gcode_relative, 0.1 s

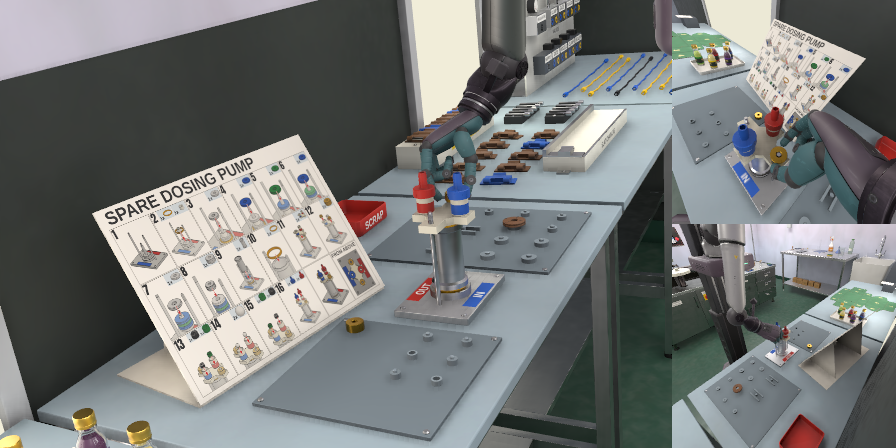R 494 -46 966, -20 42 -89, 88 47 2, 18, tips 15 21 124, 15 66 125, 7 43 71, -10 40 63, -21 39 57. Base. Camera -12 1119 1369, 50 -80 -32, -86 -49 -13

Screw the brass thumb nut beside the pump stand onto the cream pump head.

G91 G1 X-0.5 Y-0.2 Z0.9 A0.2 B0.5 C2.6 S0.0
M100 (thumb) 0.7 5.6 -1.1
M100 (index) 0.1 -5.0 -1.2
M100 (middle) 0.1 -0.7 -3.2
M100 (ring) 0.0 0.4 -1.6
M100 (little) 0.3 0.3 -1.6
